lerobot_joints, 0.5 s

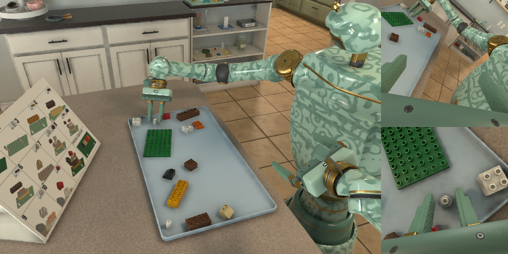R joints 46 61 -15 77 -124 105 -85, 547 -468 29, 35 44 -83, 77 -63 -1, 31. L joints 58 40 -16 108 -86 100 -45, 431 138 246, -16 -95 -25, -92 5 40, 110. Torso joints 283. Base. Camera 923 513 707, -40 -72 -57, -88 48 0
{"right_j1.pos": 45.9, "right_j2.pos": 61.0, "right_j3.pos": -14.8, "right_j4.pos": 76.9, "right_j5.pos": -124.4, "right_j6.pos": 104.6, "right_j7.pos": -84.7, "right_grip.pos": 29, "left_j1.pos": 57.7, "left_j2.pos": 40.2, "left_j3.pos": -16.2, "left_j4.pos": 108.3, "left_j5.pos": -86.1, "left_j6.pos": 100.4, "left_j7.pos": -45.2, "left_grip.pos": 100, "t1.pos": 283.2, "forward.pos": 0.0, "left.pos": 0.0, "turn_left.pos": 0.0}

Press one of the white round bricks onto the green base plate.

{"right_j1.pos": 46.0, "right_j2.pos": 60.9, "right_j3.pos": -14.9, "right_j4.pos": 76.7, "right_j5.pos": -124.5, "right_j6.pos": 104.6, "right_j7.pos": -84.8, "right_grip.pos": 0, "left_j1.pos": 57.7, "left_j2.pos": 40.2, "left_j3.pos": -16.2, "left_j4.pos": 108.3, "left_j5.pos": -86.1, "left_j6.pos": 100.4, "left_j7.pos": -45.3, "left_grip.pos": 100, "t1.pos": 283.2, "forward.pos": 0.0, "left.pos": 0.0, "turn_left.pos": 0.0}
